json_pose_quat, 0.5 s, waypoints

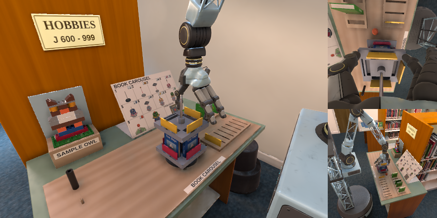R 498 -57 206, -1 0 -100, -99 12 1, 119, tips 0 -75 177, 30 117 163, 0 67 178, -30 116 164. Camera 182 450 499, 62 -66 -43, -74 -67 -5
{"arm": {"position": [0.498, -0.057, 0.206], "rotation": [0.003, 0.662, -0.749, -0.003], "gripper": 0.119, "thumb": [0.000, -0.075, 0.177], "index": [0.030, 0.117, 0.163], "middle": [0.000, 0.067, 0.178], "ring": [-0.030, 0.116, 0.164]}}

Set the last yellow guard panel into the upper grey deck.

{"arm": {"position": [0.487, -0.083, 0.213], "rotation": [0.003, 0.659, -0.752, -0.004], "gripper": 0.104, "thumb": [0.000, -0.063, 0.176], "index": [0.030, 0.125, 0.157], "middle": [0.000, 0.062, 0.178], "ring": [-0.030, 0.124, 0.157]}}
